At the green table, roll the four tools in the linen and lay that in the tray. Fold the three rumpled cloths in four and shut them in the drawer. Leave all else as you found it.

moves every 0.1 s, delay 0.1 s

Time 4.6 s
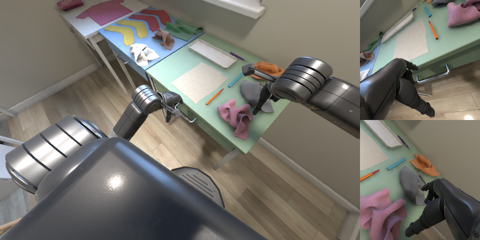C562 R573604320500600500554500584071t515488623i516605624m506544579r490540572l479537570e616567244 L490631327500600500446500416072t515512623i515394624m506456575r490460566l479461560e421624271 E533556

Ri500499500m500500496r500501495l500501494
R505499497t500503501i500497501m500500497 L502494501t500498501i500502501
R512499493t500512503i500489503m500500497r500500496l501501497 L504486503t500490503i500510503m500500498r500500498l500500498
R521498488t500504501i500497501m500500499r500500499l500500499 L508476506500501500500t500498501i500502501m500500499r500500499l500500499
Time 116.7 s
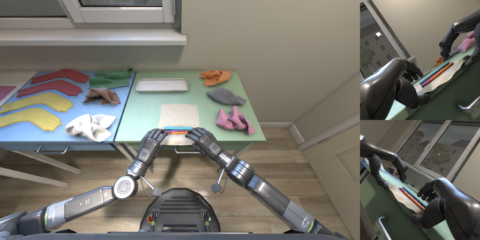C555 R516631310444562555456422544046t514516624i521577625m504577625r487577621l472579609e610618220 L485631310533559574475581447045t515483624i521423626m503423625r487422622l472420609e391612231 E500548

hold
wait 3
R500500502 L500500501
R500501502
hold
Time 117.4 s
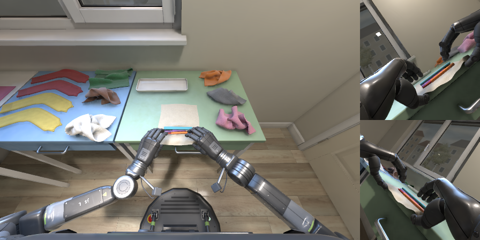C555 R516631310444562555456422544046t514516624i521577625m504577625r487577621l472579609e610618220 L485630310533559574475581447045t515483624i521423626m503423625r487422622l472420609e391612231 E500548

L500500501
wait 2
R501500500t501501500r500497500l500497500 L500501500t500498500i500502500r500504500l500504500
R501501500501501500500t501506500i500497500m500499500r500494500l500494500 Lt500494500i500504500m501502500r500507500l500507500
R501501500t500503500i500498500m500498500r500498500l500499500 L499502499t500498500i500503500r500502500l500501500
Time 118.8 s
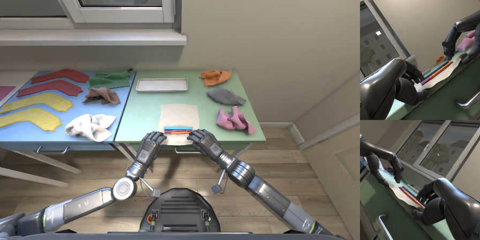C555 R517633309445562556456421543022t515530624i521566625m504567625r487565622l472566609e610618218 L484633309534559573475581446021t516472624i521436626m504436625r487436622l472433610e390611230 E500548

Rt500501501i500497501m500496501r500495500l500496500 L499501499t499496500i500505500m500505500r500505500l500505500
R501501500t500503500i500496500m500495500 L499501499t499496500
R501502500t500504500i500495500m500495500r500495500l501495500 L499501499t500496500i500505500m500505500r500504500l500505500
R502502499t500504500i500494500m500494500 L500502499t500496500
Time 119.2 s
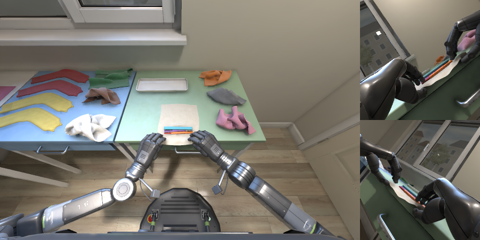C555 R518633309445562556456421543014t515532624i521561625m504561625r487560622l472562609e610618218 L484633309534559573475581446011t515467624i521441626m504441625r487441622l472438610e390611230 E500548

R502502499t500504500i500495500m500495500r500495500l500495500 L500502499t500495500i500505500m500505500r500505500l500505500
Rt500504500i500494500m500495500r500495500l500495500 L500502499t500495500i500507500m500505500r500505500l500506500
R501502500t500504500i500494500m500494500r500495500l500494500 L499502500t500495500i500507499m500505500r500506500l500506500
Rt500504500i500494500m500494500r500495500l500494500 Lt500495500i500508498m500505500r500506500l500506500
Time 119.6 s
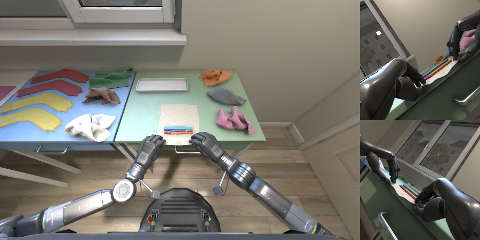C555 R518634308445562556456421543002t516537624i521554626m504554626r487553622l472555610e611617217 L484634308534559573476581446000t515462624i521448626m504447626r487447622l472445610e390611229 E500548

Rt499504500i500493499m500494500r500495500l500494500 Lt500495500m500505500r500506500l501506500
Rt499505500i500494498m500493499r500495500 Lt500492499i500502499m500506499
R500501501500500500500t500506500 Lt501492497i499505498m500503498
Rt500508499m501497498 Lt502487496i499508497m500504497
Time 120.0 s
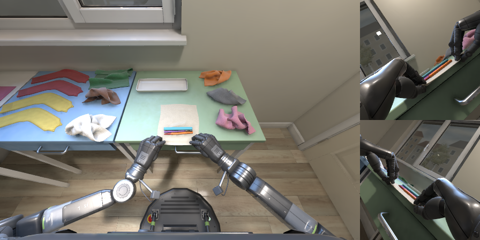C555 R518634308445561556456421543000t514538626i522551626m503551627r487548622l472549610e611617218 L484634308534559573476581447000t514462626i522450625m504449626r487452622l473451610e390611229 E500548

Rt501507498m501495498 Lt502483494i498509496m500505497
Rt502511496i499493498m501494497
Rt502515495i498490497m501492497 Lt503484495m501505498
hold
Rt502514495 Li500508497
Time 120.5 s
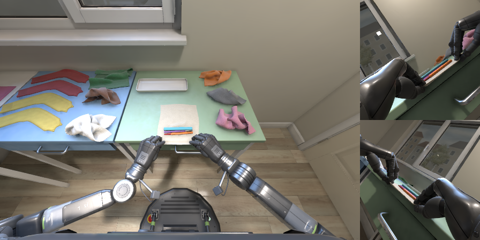C555 R518634308445561557456421543000t514540625i521551626m504551627r487548622l472549610e611617218 L484634308534559573476581447000t512461625i520452625m504449626r487452622l473451610e390611229 E500548

hold
hold
hold
hold
R500499501498500499500 L500499501498500501500
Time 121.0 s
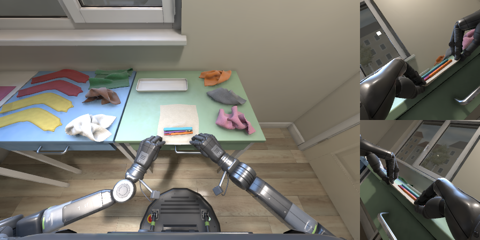C555 R518634308445561557456421543000t513539625i521551626m504551627r487547622l472549610e611617217 L484634308534559573476581447000t512460625i522452625m504449626r487452622l473451610e390611229 E500548

R500496502496500498500 L500496502497500501500
R500492504495500496500 L500492503495500502500
R500489504494500495500 L500489504494500503500
R499489504492500494500 L500488505492501504500
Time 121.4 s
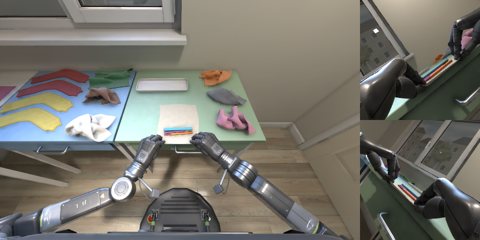C555 R518631309448567553453426547000t513539625i521551626m505550627r487547622l472549610e612617219 L484632309532564570473577442000t512460625i522452625m504449626r487452622l473451610e389610231 E500548

R499490505492501493500 L500489506491501505500
R499492507492502492500 L500491507490501505500
R499494507492503493500 L501494507490501505500
R499494507491503493500 L501495507489501505500
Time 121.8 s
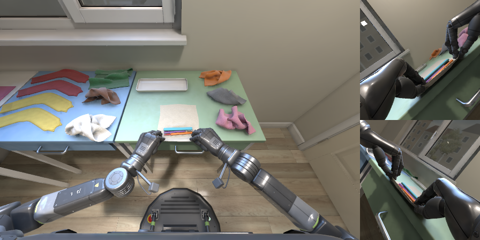C555 R518629311456578546447437557000t513539625i521551626m505550627r487547622l472549610e610619225 L484629311529575560468566433000t512460625i522452625m504449626r487452622l473451610e387607238 E500548

R499494507492503492500 L500495507489501505500
R499494507492503492500 L500494507489501505500
R499495507492503492500 L501495507490501505500
R499495507491503493500 L501495507490501505500
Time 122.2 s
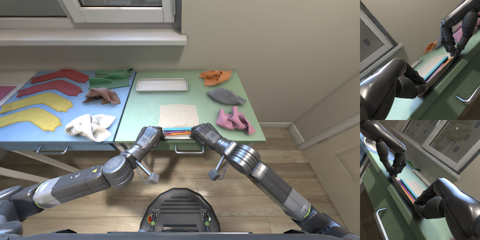C555 R518627313467586538444450565000t513539625i521551626m505550627r487547622l472549610e606621233 L484627313524584548463554424000t512460625i522452625m504449626r487452622l473451610e387604248 E500548

R499496507491503493500e493500529 L501496507489501505500
R499497508491504493500e496495533 L501496508489501505500
R499498509492505493500e498492536 L501497509490501506500
R499499510492505493500e498491536 L500499510490501506500
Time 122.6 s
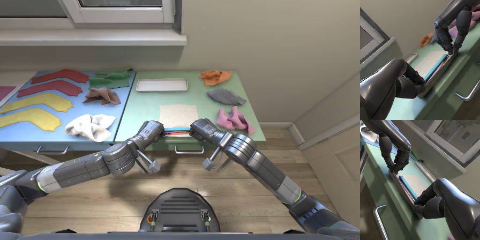C555 R518626316477593528443464574000t513539625i521551626m505550627r487547622l472549610e604620246 L484626316518592535458539418000t512460625i522452625m504449626r487452622l473451610e389601257 E500548

R500499510491505494500e498489536 L500499510490501505500
R500499510491504494500e496488534 L501499511490500505500
R500499509491504494500e493491530 L501499511490500505500
R499500509491504494500e492490530 L501499510490500506500
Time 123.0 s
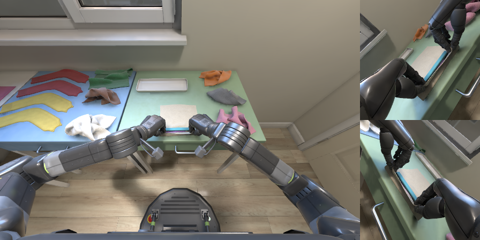C555 R518626319487598518446478581000t513539625i521551626m505549627r487547622l472549610e602616259 L484626319511597521455524414000t512460625i522452625m504449626r487452622l473451610e392598266 E500548

R499500509491505494500e493487529 L500499510490501506500
R500500509492504495500e492489524 L500499509491501505500
R500499508493504496500e491493518 L500499508492500504500
R500500505495503497500e494495514 L500499505494500503500
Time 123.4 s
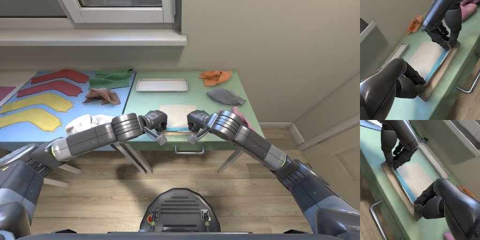C555 R518627323495600507450491586000t513539625i521551626m505549627r487547622l472549610e599613269 L484627322505600508453509412000t512459625i522452625m504449626r487452622l473451610e396595273 E500548

R500498503497502498500e498493512 L500498504496500502500
hold
R501499500499500499500
hold
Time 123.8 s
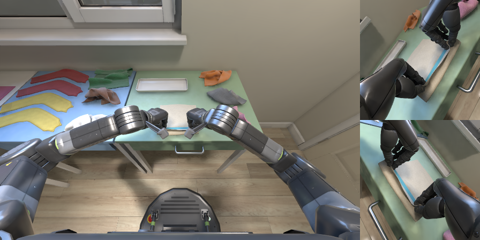C555 R518626323497600504451495587000t513539625i521551626m505549627r487547622l472549610e598610272 L484626323503600504453505412000t512459625i522452625m504449626r487452622l473451610e397594275 E500548

hold
hold
hold
hold
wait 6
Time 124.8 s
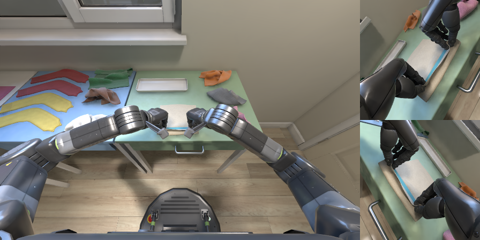C555 R518626324497600504451496587000t513539625i521551626m505549627r487547622l472549610e598610272 L484626323503600504453505412000t512459625i522452625m504449626r487452622l473451610e397594275 E500548

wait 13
R500500500 L500500501499500501500
R500500502499499499500 L500500503498500501500
R500499505497498499500 L501499506497500502500
R499499507496498498500 L501499508497501502500
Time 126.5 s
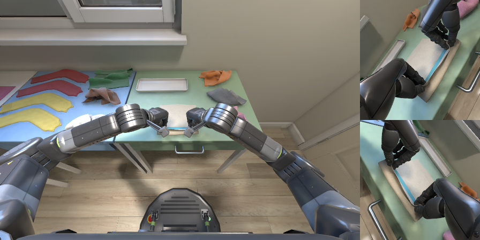C555 R517627325499600502451498587000t513539625i521551626m505549627r487547622l472549610e597610273 L484627324501600501453502412000t512459625i522452625m504449626r487452622l473451610e399594277 E500548

R499499508496498498500 L501500509497501502500
R499501507496499498500e499491510 L500501508496501502500
R500501507497499498500e502489510 L500501507496501502500
R500502506498499498500e502489509 L500501506497501502500
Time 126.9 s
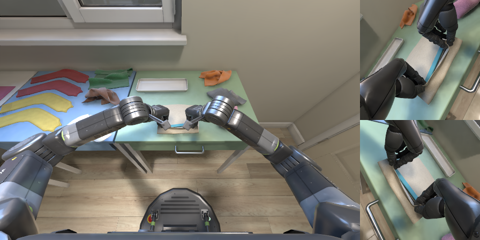C555 R517627328502600496449504586000t513539625i521551626m505549627r487547622l472549610e596606278 L484627328498600496452496413000t512459625i522452625m504449626r487452622l473451610e401593280 E500548

R500501504498499499500 L501501504
R500500502 L500500503499501501500
L500500501
hold
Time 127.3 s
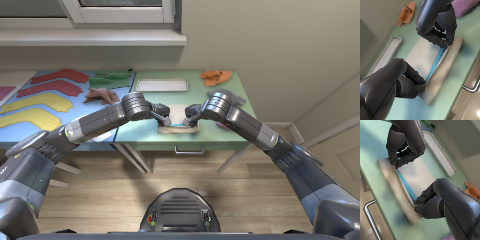C555 R517628329503600494448506585000t513539625i521551626m505549627r487547622l472549610e596605279 L485628329497600494450493413000t512459625i522452625m504449626r487452622l473451610e402592281 E500548

hold
R501499500 L500499499
hold
R500498500 L500498499
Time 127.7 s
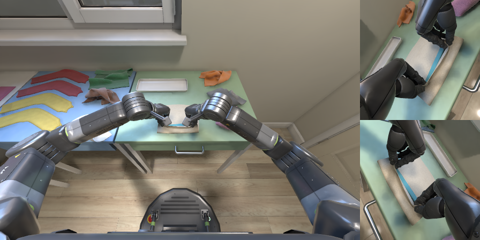C555 R517628329502600494448506585000t513539625i521551626m505549627r487547622l472549610e596605279 L485628329497600494450493413000t512459625i522452625m504449626r487452622l473451610e402592281 E500548

R500496501 L501496500
R500495503 L501495502
R500496505 L501496503
R500498506499500499500 L500498504
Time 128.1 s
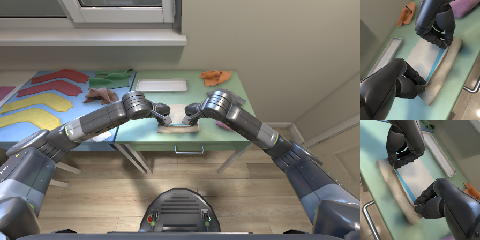C555 R517627331502600494448506585000t513539625i521551626m505549627r487547622l472549610e595604280 L485627330497600494450493413000t512459625i522452625m504449626r487452622l473451610e403592282 E500548

R500499506 L500499504
R500500506 L500499504
R500500506 L500499504
R500500505 L500499503
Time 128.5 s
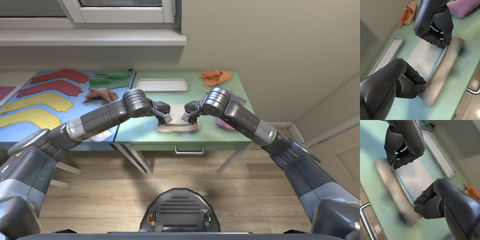C555 R517627333503600493449507585000t513539625i521551626m505549627r487547622l472549610e594603282 L485627332497600494450493413000t512459625i522452625m504449626r487452622l473451610e403592282 E500548

hold
L500499500
hold
hold
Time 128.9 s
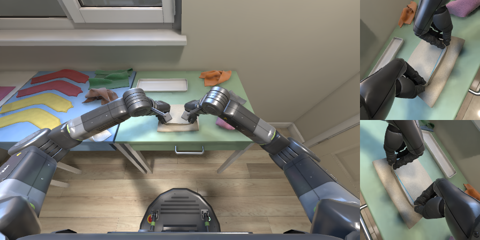C555 R517627334503600493448507585000t513539625i521551626m505549627r487547622l472549610e594603282 L485627333497600494450493413000t512459625i522452625m504449626r487452622l473451610e403592283 E500548

hold
hold
R501498499 L500498498
R501498498
L500498498
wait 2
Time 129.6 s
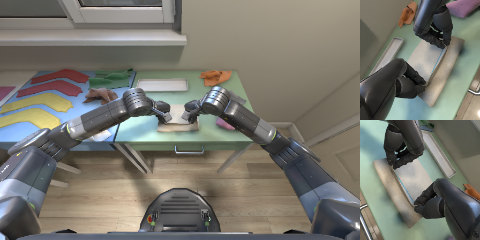C555 R517627334503600493449507585000t513539625i521551626m505549627r487547622l472549610e594603282 L485627332497600494450493413000t512459625i522452625m504449626r487452622l473451610e403592283 E500548

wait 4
R500499500501499501500t503513495i500492497m500495497r500501500l500501500 L500499500501500500500t504488496i498506498m500504498l499499500
R500499501502499501500t502509497i500496498m500498497r500503500l500502500 L501499502502500499500t504492498i499503499m500503498r500498500l499497500e498498500
R500500502502500501500t502499499i500505500m499507499r500510500l499511501 L501500503502500499500t503502500i499493501m500495499r500492500l499491500
R499500502502500501500t501502499i499502500m500504499r500505500l500505500 L501500503502500499500t503500500i500496501m500499499r500495500l500495500
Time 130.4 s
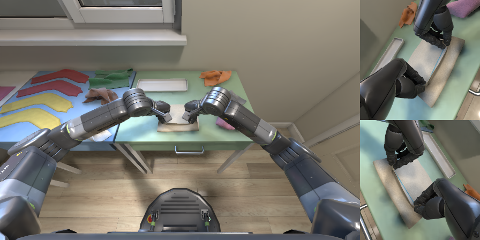C555 R517627334502600495448506585000t514539625i521550625m504549626r487549622l472551610e595603281 L485627333497600495450495413000t512459625i521451625m504448626r487451622l472449610e403591283 E500548

R499500502502500501500t502497499i500508499m500508500r500508500l500506500 L501500502502500499500t504506500i500490500m500494499r501492500l502495499
R499500502503500501500t502500500m500502500r500502500l501501499 L501499502502500498500t504501500i500493499m500499500r500498500l501498500
R499500502503500501500t501494500i500515500m500507500r500506500l500506499 L501499502502500498500t502506499i500489499m500495500r500494500l500494500
R499500502502500502500t500491500i500511500m500509500r500509500l500509500 L501499502502500499500t500509500i500490500m500491500r500491500l500493500
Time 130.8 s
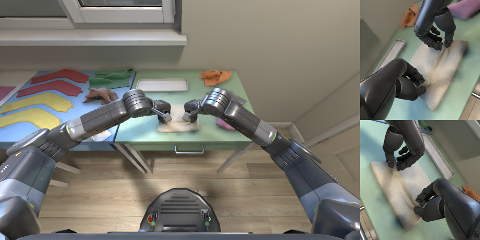C555 R516628336501600498448502585005t515537624i521557625m504556625r487557622l472558609e595604281 L485627335499600498450498413004t516463625i521443625m504444625r487444622l473443609e402592282 E500548

Ri500506500l500508500 L500499502i500493500r500491500l500493500
R500499500501500500500i500501500l501506500 L500499501501500500500l500493500
hold
R500498499l500501500
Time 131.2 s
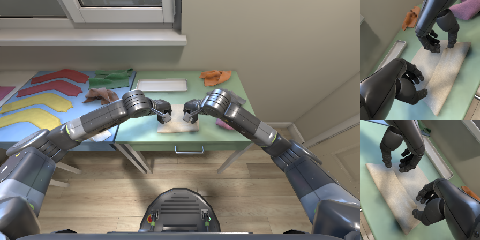C555 R516628336500600500448500585022t515528624i521565625m504565625r487566622l473567609e595604280 L485627336500600500450500413021t515471625i521435625m504435625r487434622l473434609e402592282 E500548

hold
hold
hold
R501497503500502501500t500498500i500502500m500502500r500502500l500502500 L500497502500498499500t500502500i500498500m500498500r500498500l500498500
R502494507499505502500t500497500i500503500m500503500r500503500l500503500 L500495507499496498500t500503500
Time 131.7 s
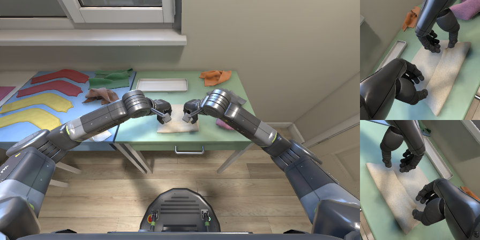C555 R516627337500600500448500586023t515528624i521566625m504566625r487566622l472568609e595604281 L485627336500600500451500413023t515472625i521434625m504434625r487434622l473432609e402592282 E500548

R503492512498508503500t500495500i500505500m500505500r500505500l500506500 L499493513499493497500t500506500i500495500m500495500r500494500l500494500
R504493515498510503500t500497500i500503500m500503500r500503500l500503500 L499493517498492497500t500502500i500498500m500498500r500498500l500498500
R505496517497511503500t500495500i500505500m500505500r500505500l500505500 L499496519498491497500t500506500i500494500m500494500r500494500l500494500
R505498518497511504500t500498500i500502500m500502500r500502500l500502500e491502504 L500499519497490497500t500502500i500498500m500498500r500498500l500498500
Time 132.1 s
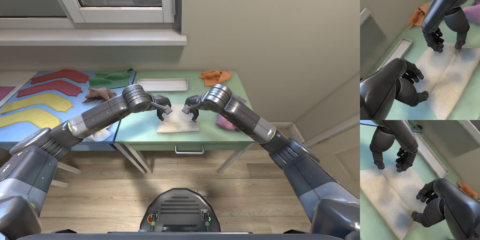C555 R518625343496600497460501592033t515523624i521571625m504571625r487571622l472573609e593603283 L485625342505600497460499408032t515477625i521430625m504430625r487429622l473427609e405592284 E500548

R504500518497510504500t500494500i500506500m500506500r500506500l500506500 L500500519497489497500t500506500i500494500m500494500r500494500l500494500
R504501518497510503500t500497500i500502500m500502500r500502500l500502500 L500500519497490496500t500502500i500498500m500498500r500498500l500498500
R504502518498510503500t500494500i500506500m500506500r500506500l500506500 L499501518498490496500t500506500i500494500m500494500r500494500l500494500
R503504516498509503500t500498500i500502500m500502500r500502500l500502500 L499504517498491497500t500502500i500499500m500498500r500499500l500499500
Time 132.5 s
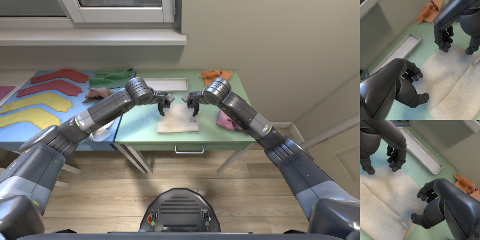C555 R519626350490599493473504596043t515518624i521576625m504576625r487576622l472578609e590603284 L485626350510599494474497404042t515481625i521424625m504424625r487424622l472422609e409592286 E500548

R502507511499506503500t500496500i500504500m500504500r500504500l500503500 L499507511499494498500t500504500i500496500m500496500r500496500l500496500
R501509505499503501500i500502500m500502500 L500509506499497499500
R501510500 L500509501
R500506499 L500507499
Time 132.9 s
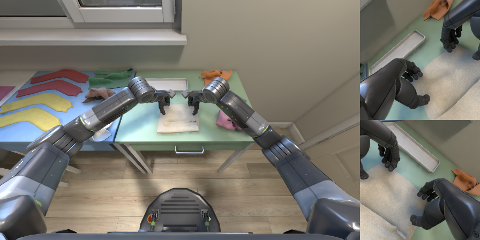C555 R519629353487599492479505598050t515514624i521579625m504579625r487580622l472581609e589604284 L485629353513599493480495402049t515485625i521421625m504421625r487420622l472418609e411594286 E500548

R501503499 L500504499
L500501499
hold
hold
R499500500501500500500 L500499500501500500500
